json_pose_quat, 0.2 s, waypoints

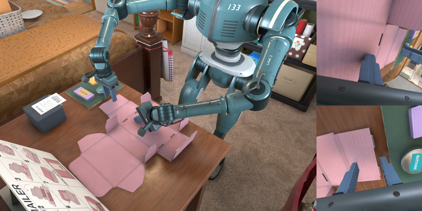R 523 -247 36, -2 9 -100, 0 -100 -9, 44. L 525 -72 16, 0 -75 -66, 0 -66 75, 0. Base. Camera 969 447 724, -54 -49 -68, -67 74 0
{"right": {"position": [0.523, -0.247, 0.036], "rotation": [0.047, -0.999, -0.002, 0.009], "gripper": 0.044}, "left": {"position": [0.525, -0.072, 0.016], "rotation": [0.414, 0.910, 0.001, 0.000], "gripper": 0.000}, "base": [0.000, 0.000, 0.000]}

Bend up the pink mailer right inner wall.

{"right": {"position": [0.525, -0.245, 0.017], "rotation": [0.047, -0.999, -0.003, 0.011]}, "left": {"position": [0.523, -0.073, 0.004], "rotation": [0.407, 0.913, 0.002, -0.003]}}
